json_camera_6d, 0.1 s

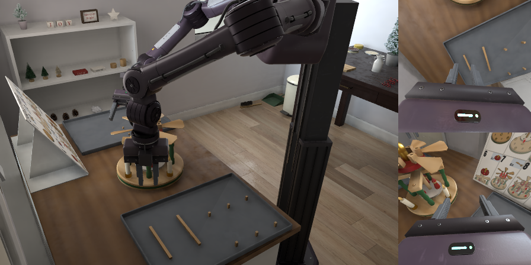R -303 -56 1329, -18 86 -48, -98 -12 16, 70. L -138 129 927, -2 87 50, 100 -1 6, 28. Base. Camera 747, 2 -87 -50
{"right": {"position": [-0.303, -0.056, 1.329], "rotation": [-0.079, -0.503, -0.861, -0.980, -0.117, 0.158], "gripper": 0.070}, "left": {"position": [-0.138, 0.129, 0.927], "rotation": [-0.061, -0.500, 0.864, 0.998, -0.011, 0.065], "gripper": 0.028}, "base": [0.000, 0.000, 0.000]}

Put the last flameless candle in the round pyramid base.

{"done": true}
